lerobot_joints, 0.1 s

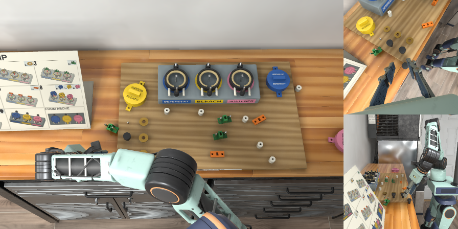R joints -52 32 21 93 -38 78 131, 319 379 79, 34 -38 -86, -70 -71 4, 42. Torso joints 440. Base. Camera -56 188 1239, 42 -1 -91, -1 -100 1
{"j1.pos": -52.4, "j2.pos": 31.7, "j3.pos": 21.4, "j4.pos": 92.7, "j5.pos": -37.6, "j6.pos": 78.4, "j7.pos": 131.0, "grip.pos": 30, "t1.pos": 440.3, "forward.pos": 0.0, "left.pos": 0.0, "turn_left.pos": 0.0}

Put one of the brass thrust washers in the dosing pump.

{"j1.pos": -41.5, "j2.pos": 28.0, "j3.pos": 25.0, "j4.pos": 95.8, "j5.pos": -34.8, "j6.pos": 72.6, "j7.pos": 114.8, "grip.pos": 30, "t1.pos": 440.1, "forward.pos": 0.0, "left.pos": 0.0, "turn_left.pos": 0.0}
